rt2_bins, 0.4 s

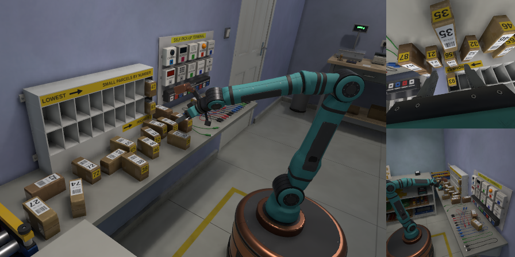R 652 12 154, 70 -23 -68, 31 95 0, 63. Base. Camera 386 1201 728, 15 -88 -46, -97 -21 9

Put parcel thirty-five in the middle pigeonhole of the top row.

0 100 142 96 129 134 130 109 128 128 128
